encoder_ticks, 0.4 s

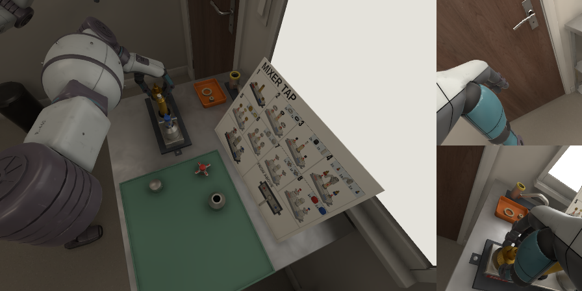R joints 141 32 -99 115 65 -87 98, 728 -6 72, -1 2 -100, 97 -23 -2, 30, tips 23 32 153, 34 83 154, 8 82 154. L joints 90 67 -19 108 69 -96 24, 705 476 202, 0 0 -100, -100 0 0, 119, tips 22 14 152, 30 -130 154, 6 -130 154. Torso joints 279. Base. Camera 692 -609 618, 23 47 -85, 91 -41 2
3650,2412,918,3355,2783,1064,3164,30,23,32,153,34,83,154,8,82,154,3074,2810,1831,3279,2833,954,2325,119,22,14,152,30,-130,154,6,-130,154,279,0,0,2048

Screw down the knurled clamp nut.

3647,2426,920,3368,2763,1097,3116,15,24,58,145,32,67,150,9,70,150,3077,2809,1830,3280,2831,952,2326,119,22,14,152,30,-130,154,6,-130,154,280,0,0,2049
